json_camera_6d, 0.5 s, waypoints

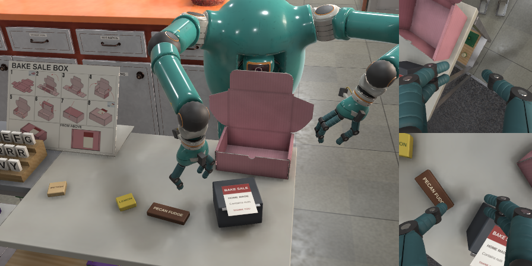R -22 123 1140, -3 69 73, 79 -43 44, 59, tips 0 -39 145, 12 38 147, -12 38 146. L 383 14 1219, -36 71 61, 92 18 34, 52, tips 0 35 146, 12 -33 147, -12 -34 146. Base. Camera 1600, -5 -83 -55
{"right": {"position": [-0.022, 0.123, 1.140], "rotation": [-0.617, -0.586, 0.525, 0.786, -0.430, 0.444], "gripper": 0.059, "thumb": [0.000, -0.039, 0.145], "index": [0.012, 0.038, 0.147], "middle": [-0.012, 0.038, 0.146]}, "left": {"position": [0.383, 0.014, 1.219], "rotation": [-0.135, -0.684, 0.717, 0.922, 0.178, 0.344], "gripper": 0.052, "thumb": [0.000, 0.035, 0.146], "index": [0.012, -0.033, 0.147], "middle": [-0.012, -0.034, 0.146]}, "base": [0.000, 0.000, 0.000]}

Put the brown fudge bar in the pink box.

{"right": {"position": [-0.072, 0.160, 1.116], "rotation": [-0.915, -0.188, 0.357, 0.399, -0.542, 0.739], "gripper": 0.060, "thumb": [0.000, -0.039, 0.145], "index": [0.012, 0.037, 0.147], "middle": [-0.012, 0.038, 0.146]}, "left": {"position": [0.382, 0.014, 1.219], "rotation": [-0.134, -0.682, 0.719, 0.923, 0.178, 0.341], "gripper": 0.052, "thumb": [0.000, 0.035, 0.146], "index": [0.012, -0.034, 0.147], "middle": [-0.012, -0.034, 0.146]}, "base": [0.000, 0.000, 0.000]}
